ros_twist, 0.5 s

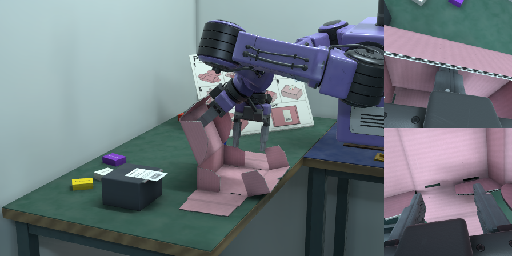R 425 -143 71, 4 17 -99, 100 4 4, 70. L 522 -25 161, 72 -2 -69, 4 -100 7, 0. Base. Camera -124 1537 632, 38 -88 -28, -92 -40 -1

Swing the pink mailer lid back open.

right_twist: {linear: {x: -0.001, y: 0.002, z: 0.001}, angular: {x: -0.08, y: -0.01, z: 0.00}}
right_gripper: {position: 0.070}
left_twist: {linear: {x: 0.082, y: 0.004, z: -0.096}, angular: {x: -0.03, y: 0.63, z: -0.05}}
left_gripper: {position: 0.005}
cmd_vel: {linear: {x: 0.000, y: 0.000}, angular: {z: 0.000}}
